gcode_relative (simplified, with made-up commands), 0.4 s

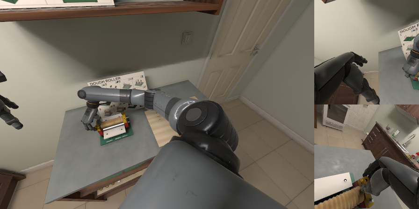R 613 -113 133, 0 -1 -100, -17 98 -1, 19, tips 17 28 124, 25 64 126, 6 63 126, -13 40 66. L 605 59 430, 0 0 -100, -100 0 0, 96, tips 17 13 122, 29 -106 123, 6 -107 125, -18 -107 121. Base. Head -53 47. Camera 99 -63 711, 41 -54 -73, -80 -61 0

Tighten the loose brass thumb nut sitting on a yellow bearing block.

T1 G91 G1 X-1.9 Y1.4 Z-0.5 A0.0 B0.4 C-45.4 S1.5
T1 M100 (thumb) 1.8 21.7 -6.0
T1 M100 (index) -0.3 -5.4 -3.5
T1 M100 (middle) 0.0 -6.7 -4.8
T1 M100 (ring) 0.2 -0.8 -2.7
